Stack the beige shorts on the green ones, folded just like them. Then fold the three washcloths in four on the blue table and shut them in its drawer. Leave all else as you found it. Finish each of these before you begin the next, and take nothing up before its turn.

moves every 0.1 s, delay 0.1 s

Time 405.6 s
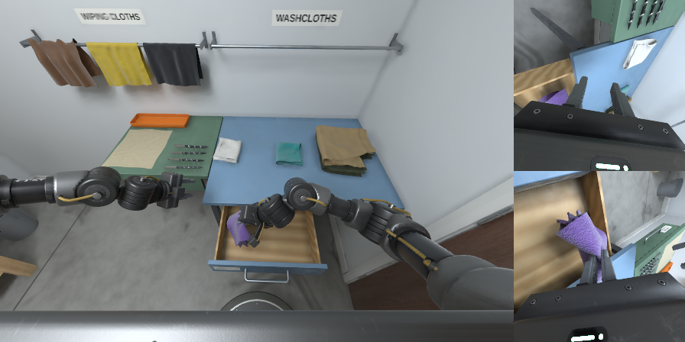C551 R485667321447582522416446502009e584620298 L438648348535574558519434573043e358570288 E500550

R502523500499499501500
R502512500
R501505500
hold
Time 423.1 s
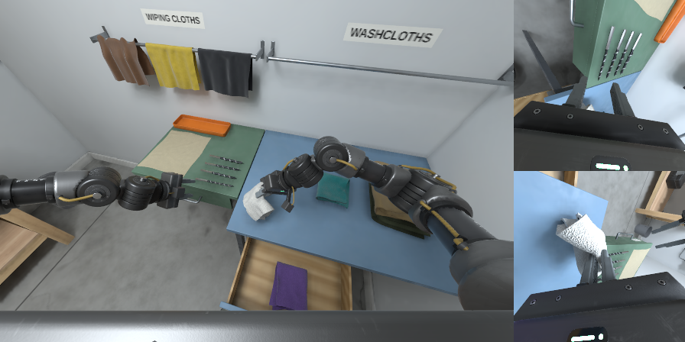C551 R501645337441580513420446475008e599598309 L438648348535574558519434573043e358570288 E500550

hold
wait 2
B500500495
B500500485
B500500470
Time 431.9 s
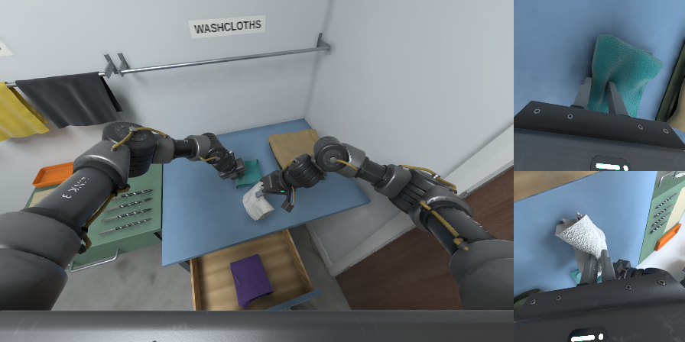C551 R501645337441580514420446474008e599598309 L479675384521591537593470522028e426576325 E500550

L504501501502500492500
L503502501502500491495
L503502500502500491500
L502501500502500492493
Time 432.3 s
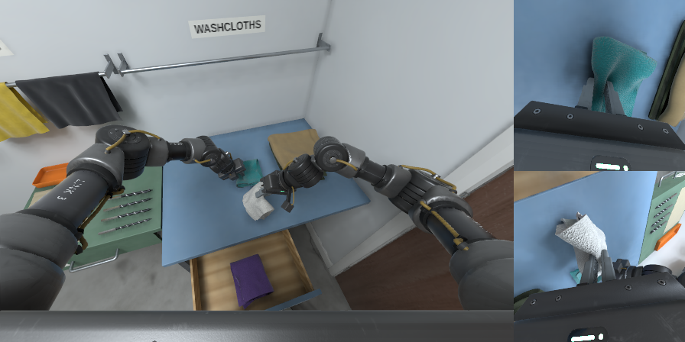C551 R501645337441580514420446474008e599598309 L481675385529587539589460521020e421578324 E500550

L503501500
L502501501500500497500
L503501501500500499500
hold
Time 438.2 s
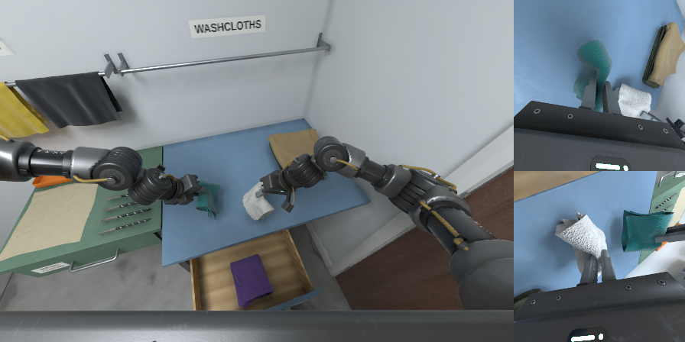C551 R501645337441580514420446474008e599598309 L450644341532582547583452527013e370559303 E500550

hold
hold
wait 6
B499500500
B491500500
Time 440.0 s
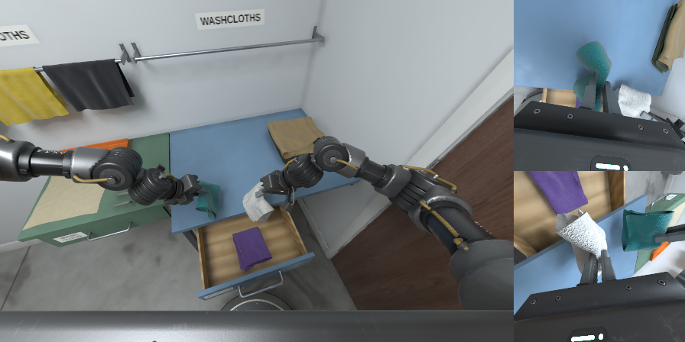C551 R501645337441580514420446474008e599598309 L450644341532582546583452527013e370559303 E500550

B462500500
B476500500
hold
hold
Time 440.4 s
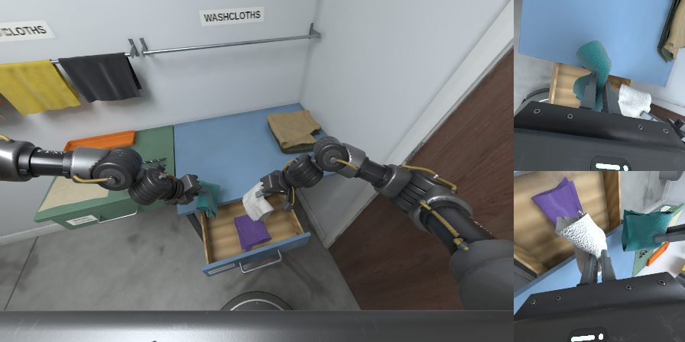C551 R501644338441580514420446474008e599598311 L450643341532582547583452527013e370559305 E500550

hold
hold
hold
hold
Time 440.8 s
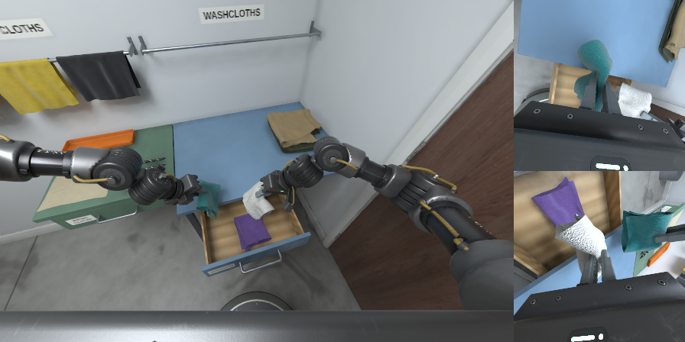C551 R501645337441580513420446475008e599598308 L450644340532583546583452527013e370558302 E500550

hold
hold
hold
hold
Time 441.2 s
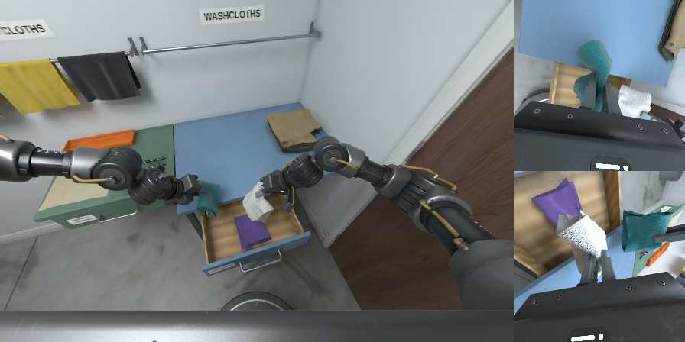C551 R501645337441580514420446474008e599598309 L450644341532582546583452527013e370559303 E500550

hold
hold
hold
hold
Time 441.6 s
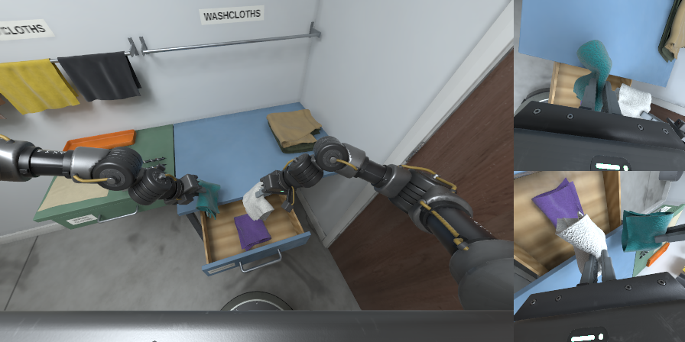C551 R501645337441580514420446474008e599598309 L450644341532582547583452527013e370559303 E500550

hold
hold
hold
hold
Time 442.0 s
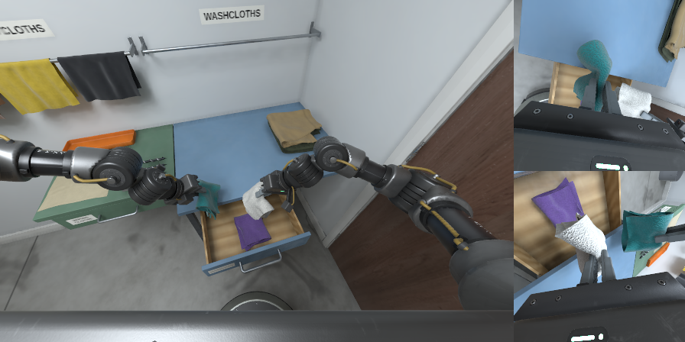C551 R501645337441580514420446474008e599598309 L450644341532582546583452527013e370559303 E500550

hold
hold
hold
hold
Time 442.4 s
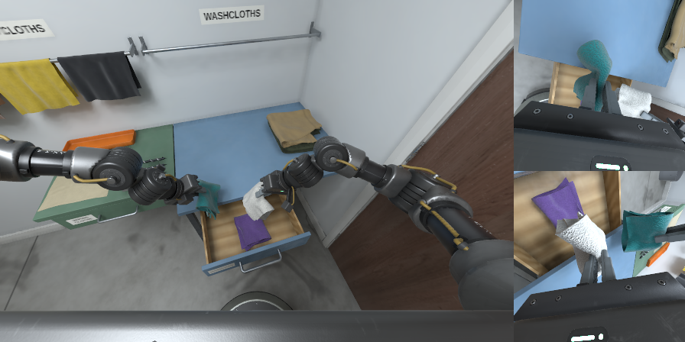C551 R501645337441580514420446474008e599598309 L450644341532582546583452527013e370559303 E500550

hold
hold
hold
hold
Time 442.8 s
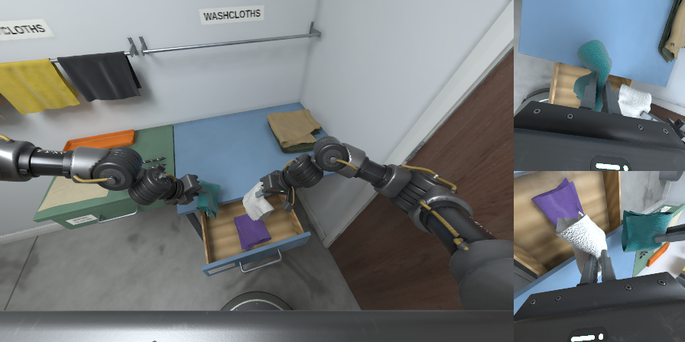C551 R501645337441580514420446474008e599598309 L450644341532582546583452527013e370559303 E500550

hold
hold
hold
hold
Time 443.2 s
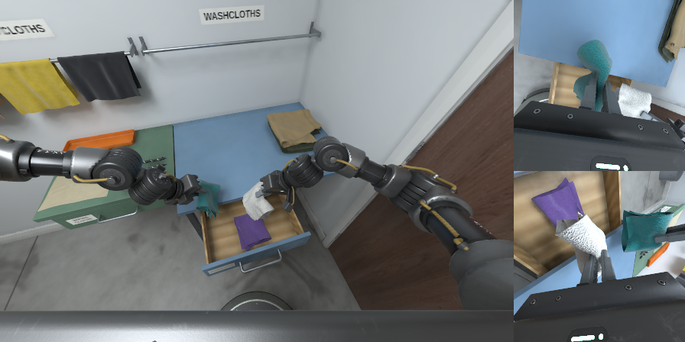C551 R501645337441580514420446474008e599598309 L450644341532582546583452527013e370559303 E500550

hold
hold
hold
R499505498
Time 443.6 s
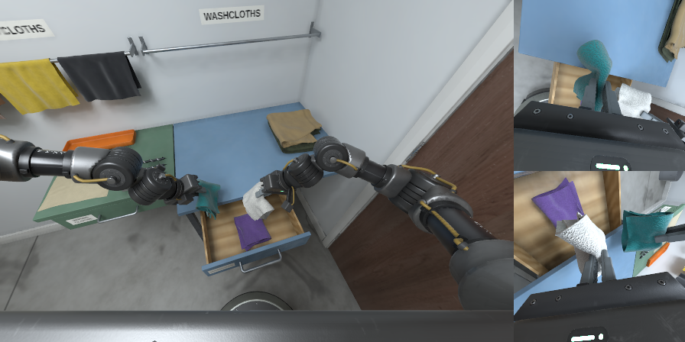C551 R501645337441580514420446474008e599598309 L450644341532582546583452527013e370559303 E500550

R498511496499500500500
R497520493498499499500
R496525492498499499500
R496529492497499499500
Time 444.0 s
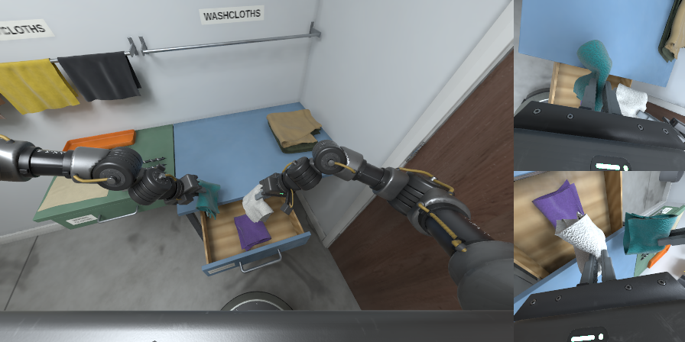C551 R501648336442580513420446474008e599600308 L450644341532582546583452527013e370559303 E500550

R498530493498499500500
R500530495498498500500
R502530496498498499500
R503530498497499499500
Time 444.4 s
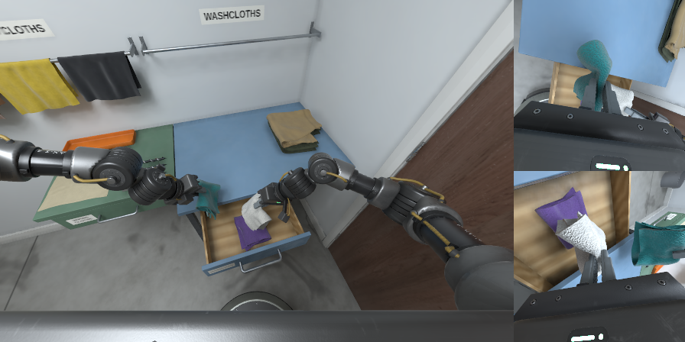C551 R500660334442581509420446474008e597606305 L450644341532582546583452527013e370559303 E500550

R505530500
R511527502499500498500
R518522505500500497500
R524517507501500495500
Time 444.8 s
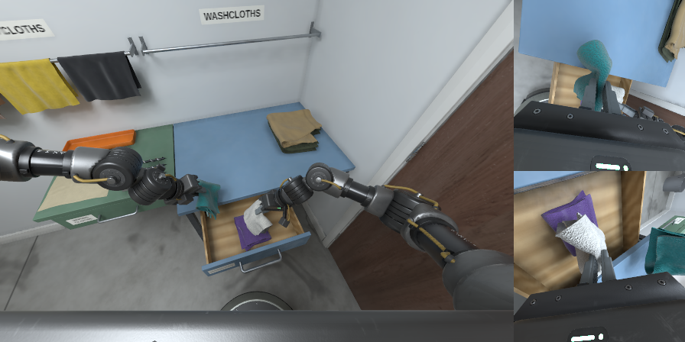C551 R502671333443582506420446474008e596610302 L450644341532582546583452527013e370559303 E500550

R527515508502500493500
R529513509503500491500
R529513510503500489500e507491504
R528515509504501487500e503492505
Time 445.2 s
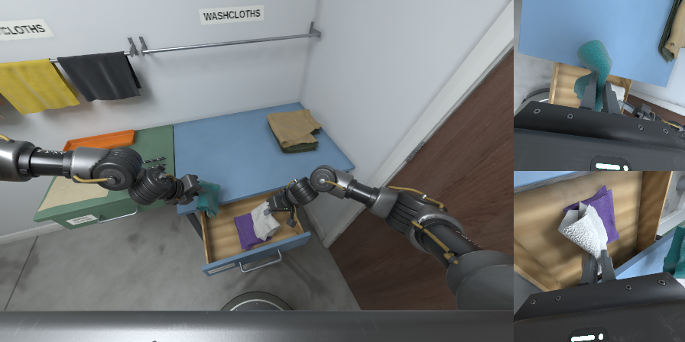C551 R511677336449586507416453473008e599610301 L450644341532582546583452527013e370559303 E500550

R527519509505501486500e498495505
R524522507505500485500
R521525507504500486500
R518526506504500486500
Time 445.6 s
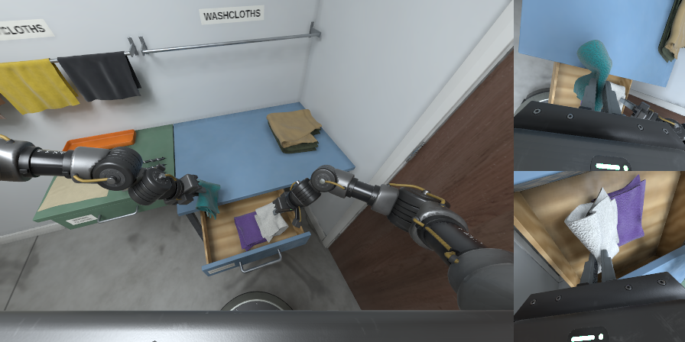C551 R521684340464593513409469471008e599608302 L450644341532582546583452527013e370559303 E500550

R516528505504500487500
R512529503504500489500
R509529502503500491500
R505524502503500493500
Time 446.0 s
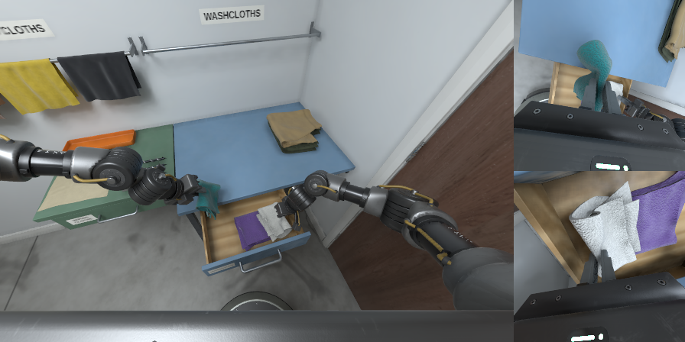C551 R527694341480596517406485470008e595610303 L450644341532582546583452527013e370559303 E500550

R504518501502500495500
R502510501501500497500
hold
R500500500
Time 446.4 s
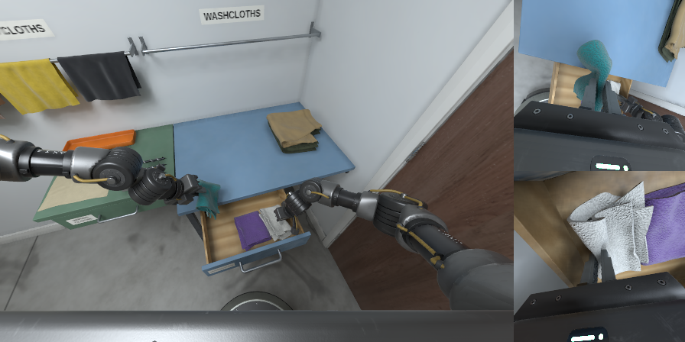C551 R529702342486597519405493470008e591613302 L450644341532582546583452527013e370559303 E500550

hold
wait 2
R500500500501500499508
R499500500
R498500499500500500510
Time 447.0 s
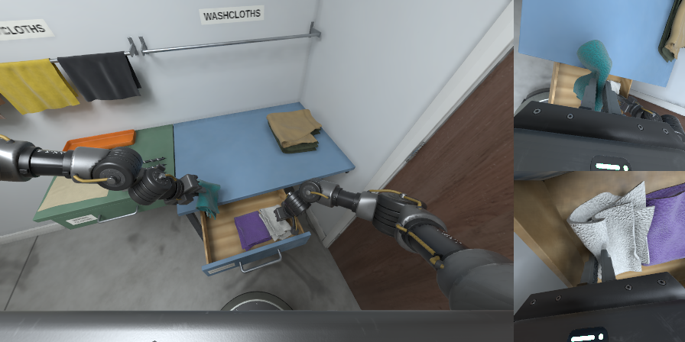C551 R529702342487597519405493470009e591613302 L450644341532582546583452527013e370559303 E500550

R498500499
R498499499500500500511
R498498499
R498491498
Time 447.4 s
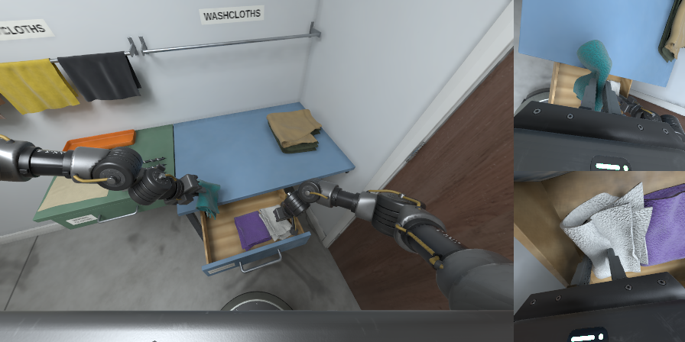C551 R528702342487597519405493470029e591613302 L450644341532582546583452527013e370559303 E500550

R499480498e506491505
R500471497e509487507
R500467497500500501500e510486507
R499467497500500502500e510488506
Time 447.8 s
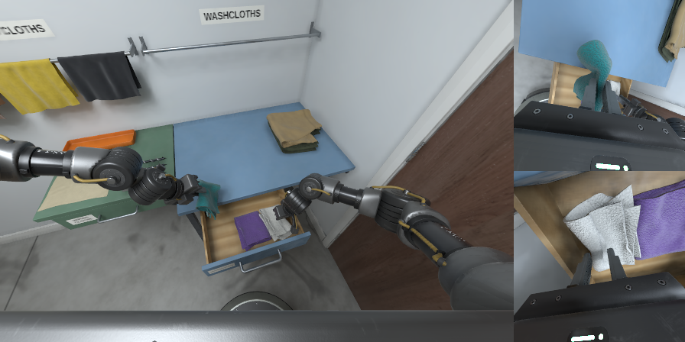C551 R528694341487597520405493470029e592610304 L450644341532582546583452527013e370559303 E500550

R499467499501500503500e510488505
R500468501501500503500
R500468503501500504500
R501468505501500504500
